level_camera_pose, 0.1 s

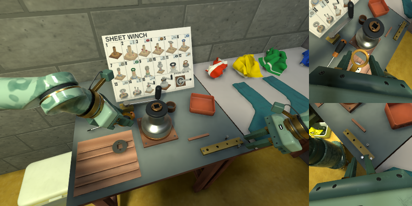R 327 455 258, -56 82 14, 24 1 97, 24. L -98 367 295, 43 82 37, 66 -1 -75, 52. Base. Head 6 46. Camera 1295, 0 72 70, 100 0 0
R582614315444582514524501597024 L476592324543582537566499425052 B500500500 E500500

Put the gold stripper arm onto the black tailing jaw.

L478590326537582544577499437043 E501500
